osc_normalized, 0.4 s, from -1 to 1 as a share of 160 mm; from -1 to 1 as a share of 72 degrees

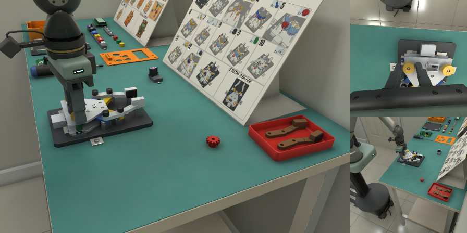R 463 143 55, 0 0 -100, -15 99 0, 31. Camera 410 -401 363, 38 77 -52, 90 -43 3

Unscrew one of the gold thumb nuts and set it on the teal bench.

[0.001, -0.001, -0.011, 0.000, 0.000, 0.000, 0.99]
